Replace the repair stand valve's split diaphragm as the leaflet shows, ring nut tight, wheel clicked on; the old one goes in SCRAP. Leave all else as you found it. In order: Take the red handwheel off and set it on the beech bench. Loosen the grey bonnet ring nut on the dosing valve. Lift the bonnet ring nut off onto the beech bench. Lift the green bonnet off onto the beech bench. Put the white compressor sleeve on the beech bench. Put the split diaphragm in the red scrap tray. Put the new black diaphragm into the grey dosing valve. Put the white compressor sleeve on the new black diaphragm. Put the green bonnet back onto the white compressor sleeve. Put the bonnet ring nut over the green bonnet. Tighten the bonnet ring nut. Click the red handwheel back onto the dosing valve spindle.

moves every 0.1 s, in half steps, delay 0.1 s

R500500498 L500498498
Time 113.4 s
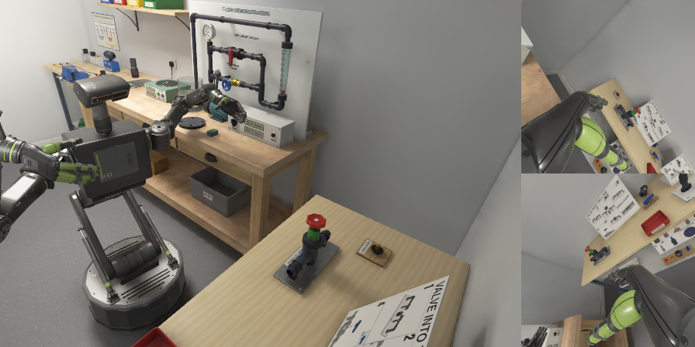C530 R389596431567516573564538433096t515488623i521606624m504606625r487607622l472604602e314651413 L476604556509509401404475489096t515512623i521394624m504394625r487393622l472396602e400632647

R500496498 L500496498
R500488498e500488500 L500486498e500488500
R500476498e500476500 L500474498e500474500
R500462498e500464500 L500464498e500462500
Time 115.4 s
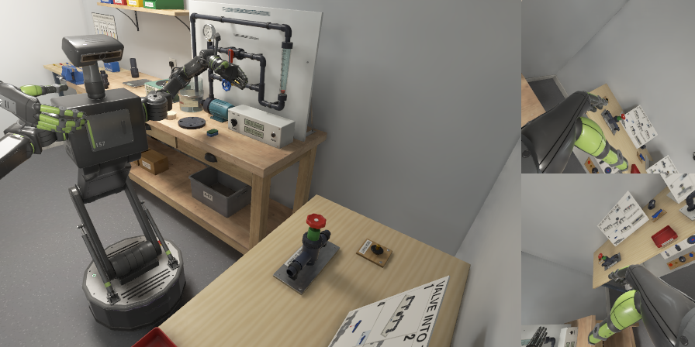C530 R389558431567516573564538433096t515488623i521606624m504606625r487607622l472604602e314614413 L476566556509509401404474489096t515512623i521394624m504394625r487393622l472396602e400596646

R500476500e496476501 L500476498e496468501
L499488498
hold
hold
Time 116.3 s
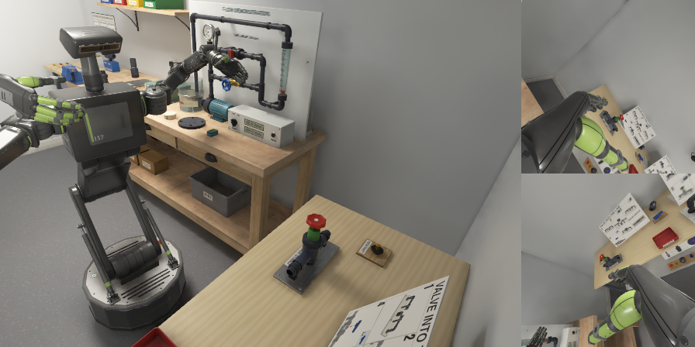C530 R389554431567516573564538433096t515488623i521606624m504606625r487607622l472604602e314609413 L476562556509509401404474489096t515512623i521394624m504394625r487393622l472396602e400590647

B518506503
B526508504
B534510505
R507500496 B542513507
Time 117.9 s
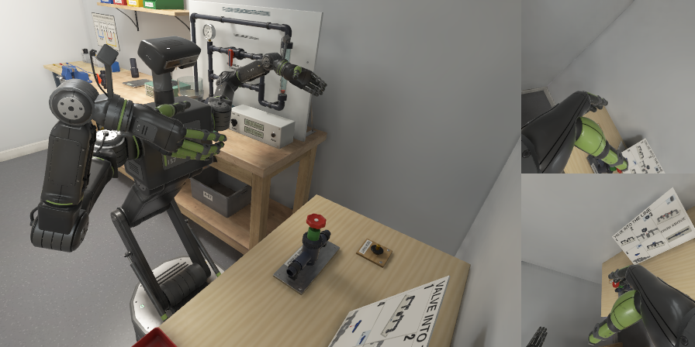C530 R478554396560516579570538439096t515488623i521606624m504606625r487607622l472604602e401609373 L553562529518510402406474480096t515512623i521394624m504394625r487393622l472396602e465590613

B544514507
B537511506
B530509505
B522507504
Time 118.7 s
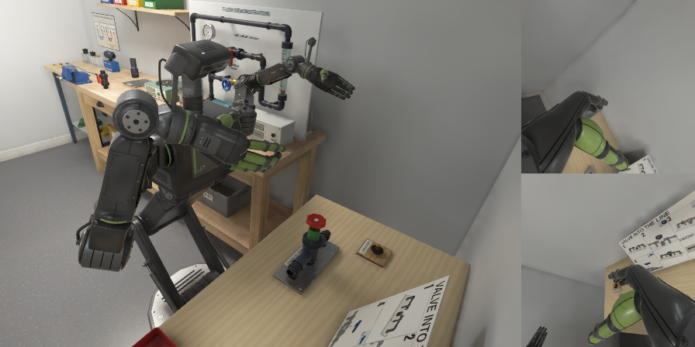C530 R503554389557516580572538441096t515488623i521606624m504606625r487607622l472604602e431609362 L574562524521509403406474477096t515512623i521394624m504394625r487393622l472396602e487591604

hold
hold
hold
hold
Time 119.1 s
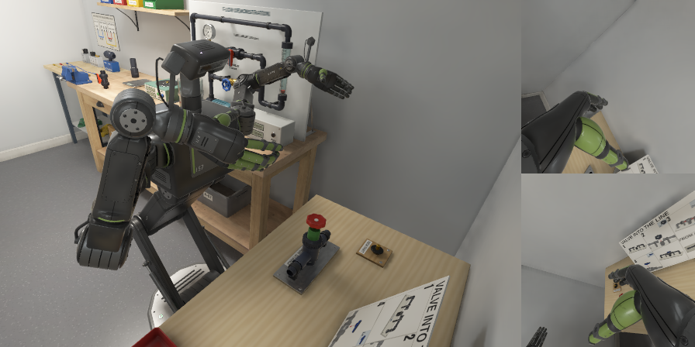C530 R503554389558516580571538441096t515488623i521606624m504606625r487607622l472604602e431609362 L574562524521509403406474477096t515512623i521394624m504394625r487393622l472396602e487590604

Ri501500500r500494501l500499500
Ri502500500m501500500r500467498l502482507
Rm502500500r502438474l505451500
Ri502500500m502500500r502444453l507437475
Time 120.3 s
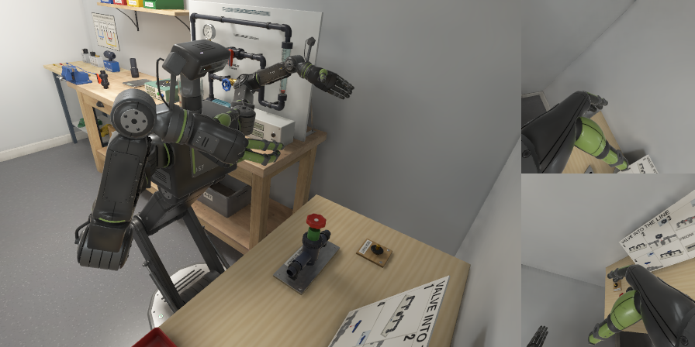C530 R503554389557515581572539442096t515488623i524605624m506606625r490540567l479538560e431609362 L574562524521509403406474477096t515512623i521394624m504394625r487393622l472396602e487590604

R491490518515494498500e486502499
R488488524519490497500e482504499
R486486530523486498500e476504498
R481482532529484499500e474500498
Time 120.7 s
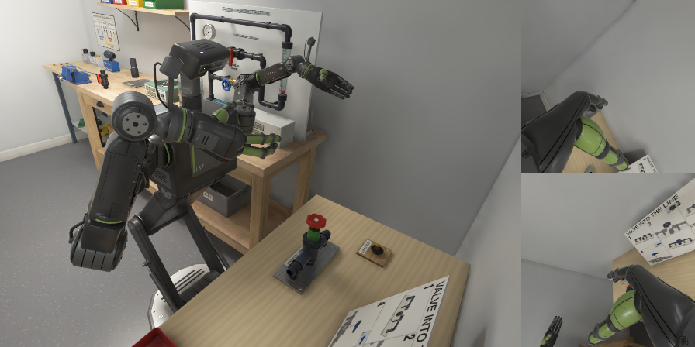C530 R501551394552504585576543452096t515488623i524605624m506606625r490540567l479539559e428610362 L574562524521509403406475477096t515512623i521394624m504394625r487393622l472396602e487590604

R479480534535484501500e469502498
R475474535541482502500e469502498
R471472534547480504500e465504499
R470470530552480507500e461504500
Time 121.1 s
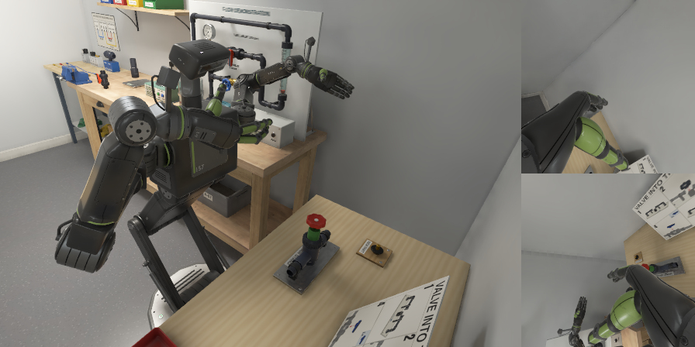C530 R495546402541480589580555476096t515488623i524605624m506606625r490540566l479539559e421610361 L574562524521509403406474477096t515512623i521394624m504394625r487393622l472396602e487590604

R469462525557478510500e456500501
R469460517564478514500e450496504
R472460505570480518500e447500505
R477460492577480522500e453502507
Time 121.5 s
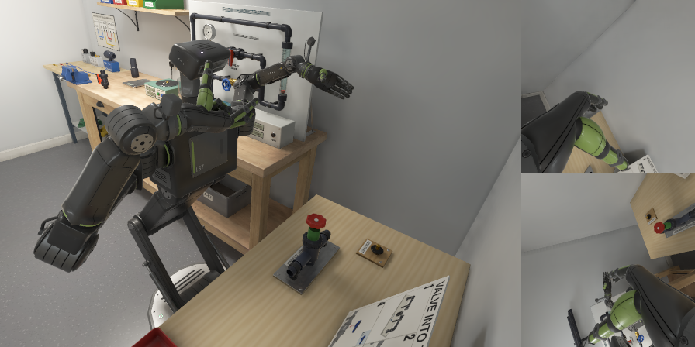C530 R488536407531444577576564516096t515488623i524605624m506606625r490540566l479539559e412609362 L574562524521509403406474477096t515512623i521394624m504394625r487393622l472396602e487590604

R485462480582480527500e451500508
R490464465585482530500e446492511
R500474451589484533500e445490513
R510488436592486536500e449494514
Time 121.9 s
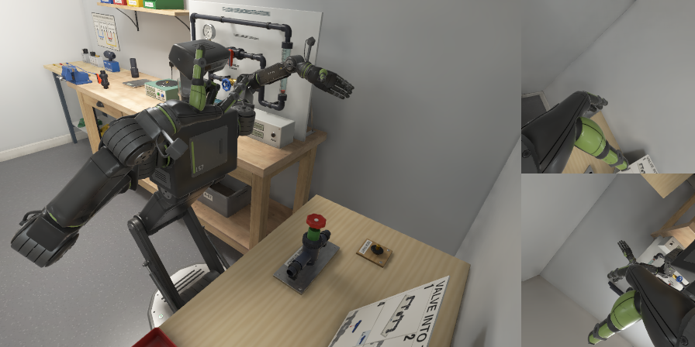C530 R485527400538415536557552563096t515488623i524605624m506606625r490540566l479539559e400608363 L573562524521509403406474477096t515512623i521394624m504394625r487393622l472396602e487590604

R517504424595488539500e449494516
R521522417599490540500e452488519
R524542411601494542500e451486521
R526562412599498541500e451486521
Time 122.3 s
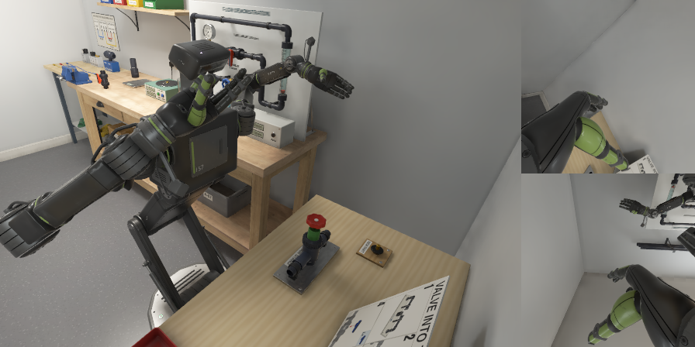C530 R490530381562425478541508591096t515488623i524605624m506606625r490540566l479539559e389606367 L573562524521509403406474477096t515512623i521394624m504394625r487393622l472396602e487590604

R523582415599500541500
R518600422599502541500
R511614433597506541500
R501622447593508542500
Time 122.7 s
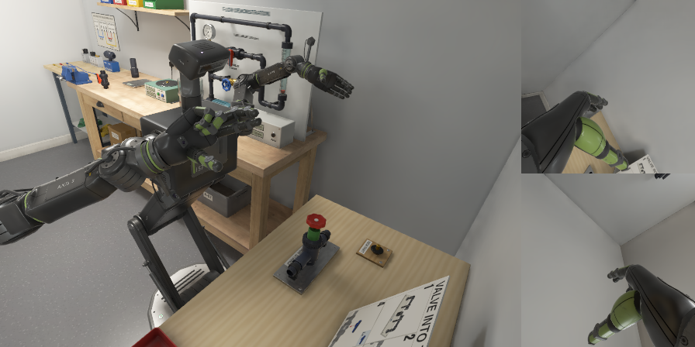C530 R495552361578480440547456576096t515488623i524605624m506606625r490540566l479539559e379603372 L573562524521509403406475477096t515512623i521394624m504394625r487393622l472396602e487590604

R489626460589510541500
R481628477583514538500
R474624489579516537500e472482522
R469614500574514535500e474488520
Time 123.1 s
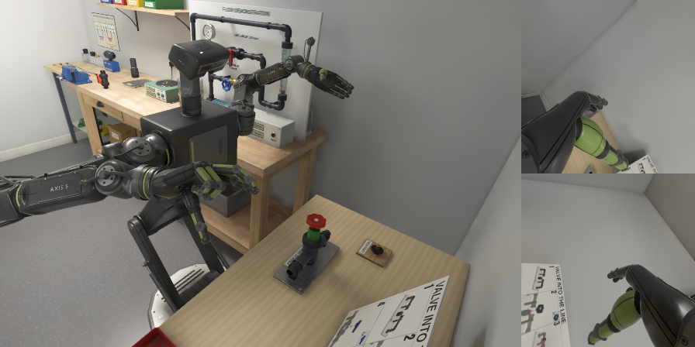C530 R492582354569543442568435534096t515488623i524605624m506606625r490540566l479539559e371599378 L573562524521509403406475477096t515512623i521394624m504394625r487393622l472396602e487590604

R465604510566514531500e476488521
R463594517559514529500
R464580522553514528500
R465566524546512524500
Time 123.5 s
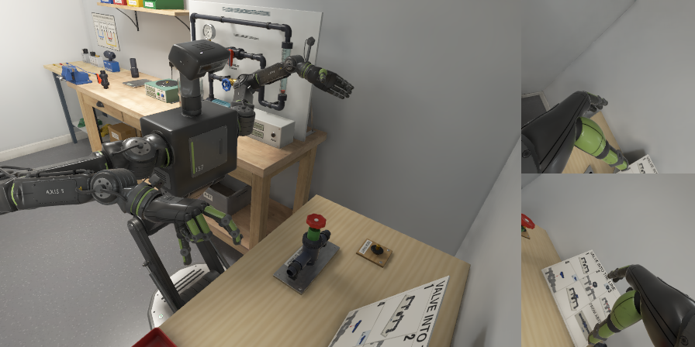C530 R483606358550580466584446496096t515488623i524605624m506606625r490540566l479539559e366595382 L573562524521509403406475477096t515512623i521394624m504394625r487393622l472396602e487590604

R469554523538510520500
R475540518531508518500
R482530516523506514500
R489520510515504508500
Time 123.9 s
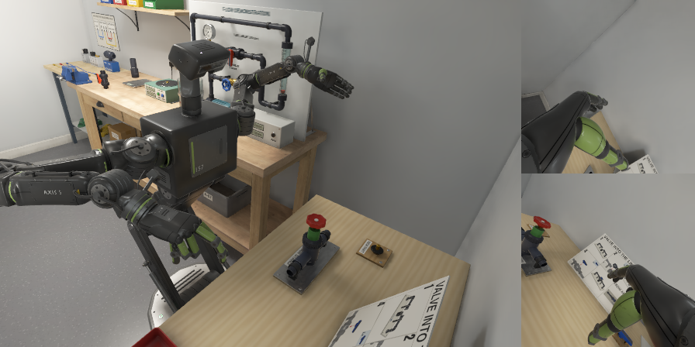C530 R476617364536592486590462477096t515488623i524605624m506606625r490540566l479539559e363593385 L573562524521509403406475477096t515512623i521394624m504394625r487393622l472396602e487590604

R495510505507502504500
hold
hold
hold
hold
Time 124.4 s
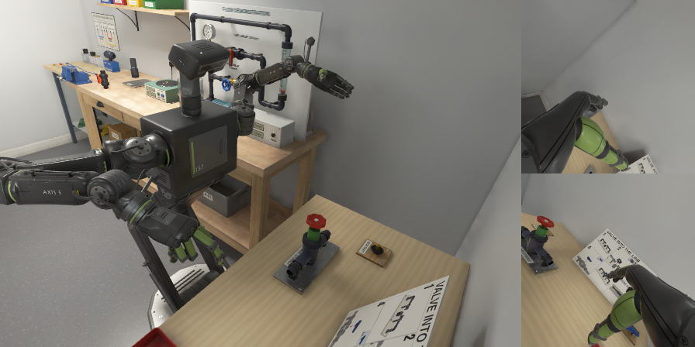C530 R474619365533594490590465474096t515488623i524605624m506606625r490540566l479539559e362592386 L573562524521509403406475477096t515512623i521394624m504394625r487393622l472396602e487590604

hold
R505500497
hold
R503500497
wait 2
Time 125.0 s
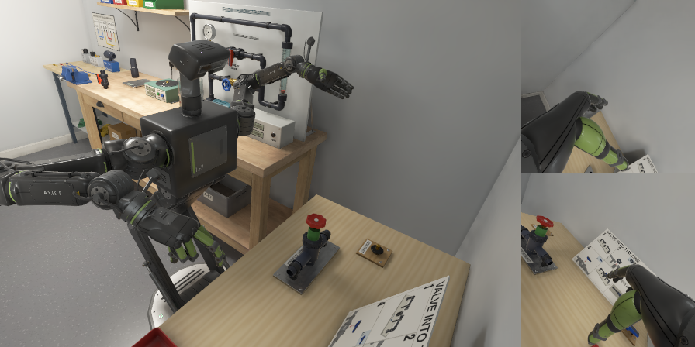C530 R475619365533594490590465474096t515488623i524605624m506606625r490540566l479539559e363592386 L573562524521509403406475477096t515512623i521394624m504394625r487393622l472396602e487590604

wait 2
Li501500500m501500500r500516501l500505502
Li502500500r500543492l502529507
Lm502500500r502563465l506558491
Li502500500r503549448l507559464
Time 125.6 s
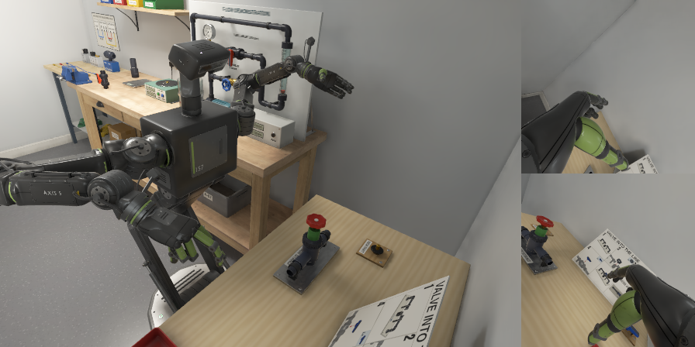C530 R475619365533594490590465474096t515488623i524605624m506606625r490540566l479539559e363592386 L573562524521509403406475477096t515512623i522395624m505394625r487424619l473413608e487590604

Lr502523457l505534455
Lr501504479l501508467
Ll500499486
Lr500500498
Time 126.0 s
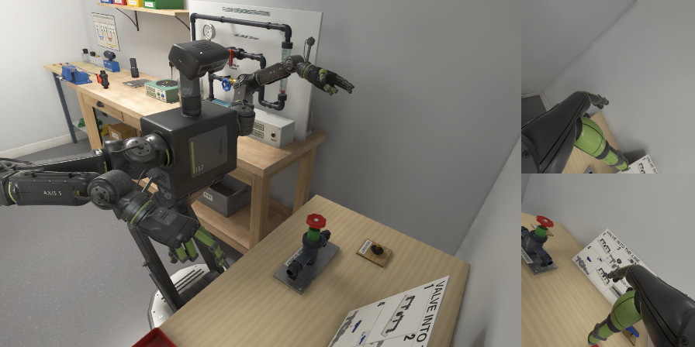C530 R475619365533594490590465474096t515488623i524605624m506606625r490540566l479539559e363592386 L573562524521509403406475477096t515512623i524395624m506394625r490460570l478461564e487590604

L503498497498500501500r500499496l501500497
L503494488491504502500
L502488476482508506500r500500498l500500499
L501480465472512512500
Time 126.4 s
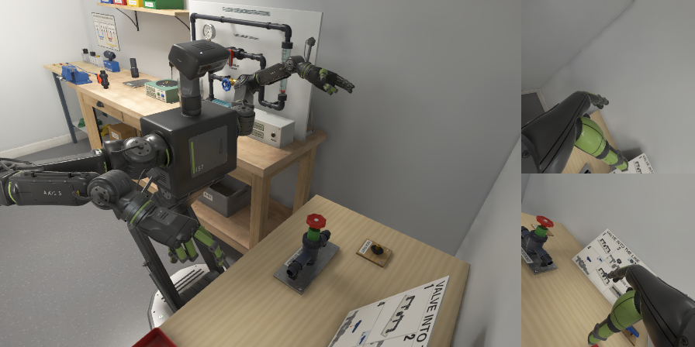C530 R474619365533594490590465474096t515488623i524605624m506606625r490540566l479539559e363592386 L573561522519505402406473480096t515512623i524395624m506394625r490460566l479461560e488591604

L499470454463516517500
L499462448451520523500
L500454444443526529500
L500448442435530537500
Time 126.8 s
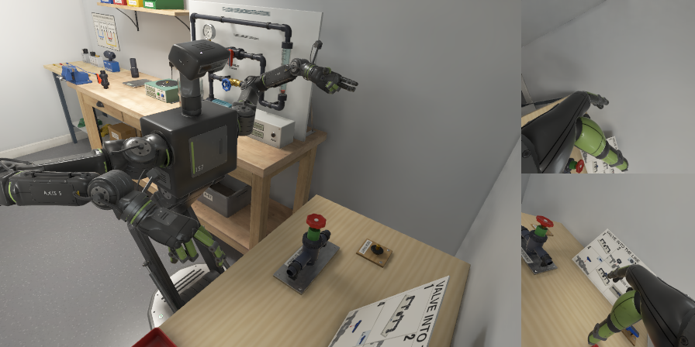C530 R475619365533594490590465474096t515488623i524605624m506606625r490540566l479539559e363592386 L572553512507475403410457504096t515512623i524395624m506394625r490460566l479461560e496592604

L502446443429532546500
L507446446426536556500
L515446448423542567500
L523452450421546577500
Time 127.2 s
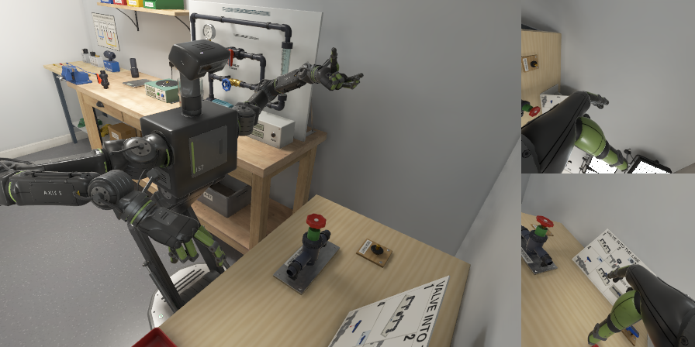C530 R475619365533594490590465474096t515488623i524605624m506606625r490540566l479539559e363592386 L573539502503430429437443553096t515512623i524395624m506394625r490460566l479461560e512595601

L532466448423548586500
L541482442427550593500
L548500434431550602500
L549520422436552608500
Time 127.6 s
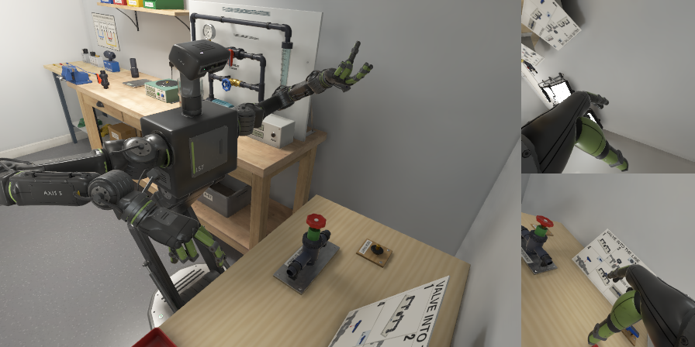C530 R475619365533594490590465474096t515488623i524605624m506606625r490540566l479539559e363592386 L582532492541414470499467594096t515512623i524395624m506394625r490460566l479461560e532598592

L542542407443552611500
Re500502500 L531560394448550615500e579512415
L515578384458546617500e570508410
L492590376467540615500e565508405
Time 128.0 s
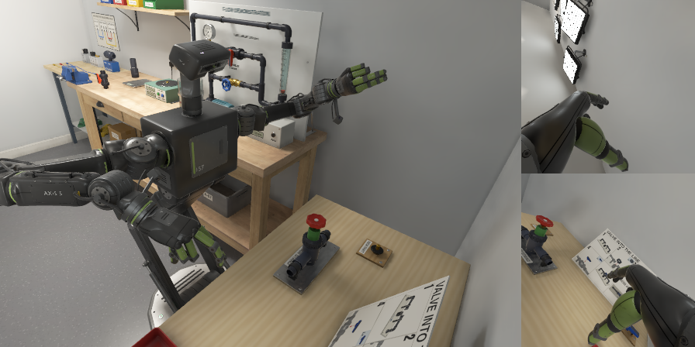C530 R475619365533594490590465474096t515488623i524605624m506606625r490540566l479539559e363592386 L593545471588461473539528588096t515512623i524395624m506394625r490460566l479461560e550602575

L471602377477536614500e554506400
L451606384485530610500e544508406
L437606397494522606500e536504406
L426602415504512600500e528496406
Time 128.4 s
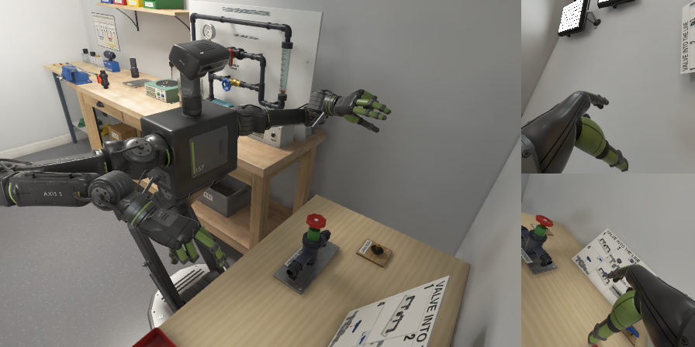C530 R475619365533594490590465474096t515488623i524605624m506606625r490540566l479539559e363592386 L585571443582531452516568572096t515512623i524395624m506394625r490460566l479461560e562603554

L424592435510504589500e521494417
L424580456516500576500e514494427
L429572472519496565500e510494436
L434558485520494552500e506492444
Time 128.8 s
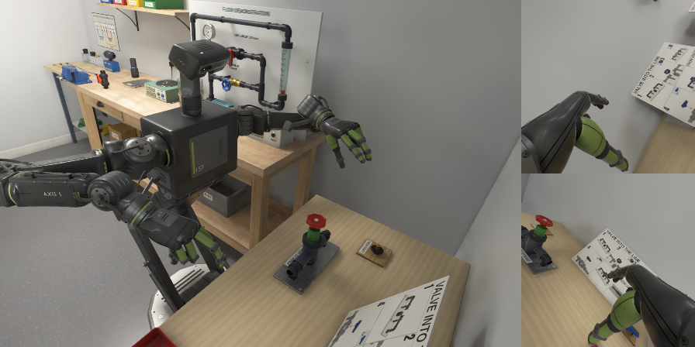C530 R475619364533594490590465474096t515488623i524605624m506606625r490540566l479539559e363592386 L568592430545577455476559577096t515512623i524395624m506394625r490460566l479461560e567603536

Re503510497 L440548493520494542500e499490454
L449538497518496534500
L460526502516496525500
L472516505512496517500
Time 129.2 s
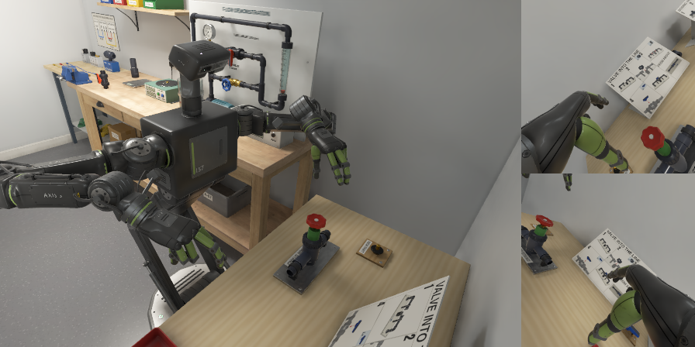C530 R475620364533594490590465474096t515488623i524605624m506606625r490540566l479539559e363594386 L554603428520593468458538582096t515512623i524395624m506394625r490460566l479461560e568601525

L484510504508498510500
hold
L497498503
L499498504
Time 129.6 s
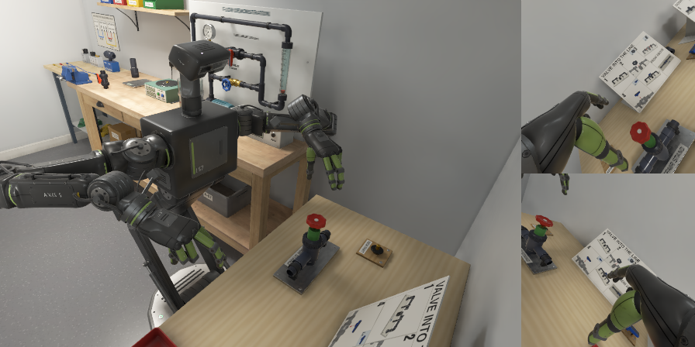C530 R475619364533594490590465474096t515488623i524605624m506606625r490540566l479539559e363594386 L551606428515595473454531583096t515512623i524395624m506394625r490460566l479461560e568600522

hold
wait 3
L500496506
hold
hold
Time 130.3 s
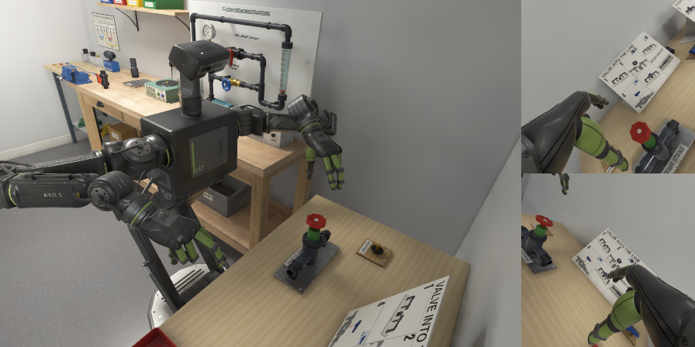C530 R475619364533594490590465474096t515488623i524605624m506606625r490540566l479539559e363593386 L551606429515595473454531584096t515512623i524395624m506394625r490460566l479461560e568600522

L499498504
hold
L498504500502500500500t500491501i500508501m500509500
L499518489509498504500t500488501m500512500
L499534479516498508500t500492501i500507501
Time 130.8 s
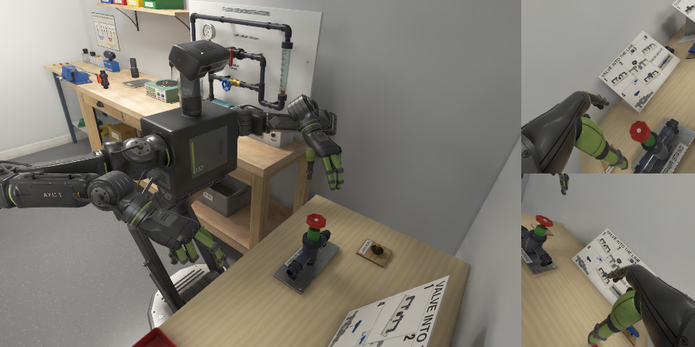C530 R475619365533594490590465474096t515488623i524605624m506606625r490540566l479539559e363593386 L551606428514596474454529584094t515508624i524399625m506398625r490460566l479461560e568600522

L498546468522498512500t500496500i500504500
L497556464523500514500t500494501i500504500m500502500r500500499
L496566466523500514500t500499500i500501500m501500500
L499570473520498511500i500501500
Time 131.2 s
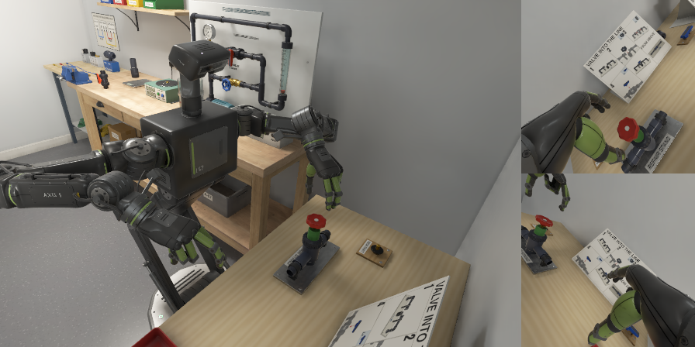C530 R475619364533594490590465474096t515488623i524605624m506606625r490540566l479539559e363593386 L550618422505599491452510587078t515499625i524406626m506406625r490460566l479461560e567602513

L500564484513498507500
L500552494507500504500i500501500
L498538500m499500500
L498524501
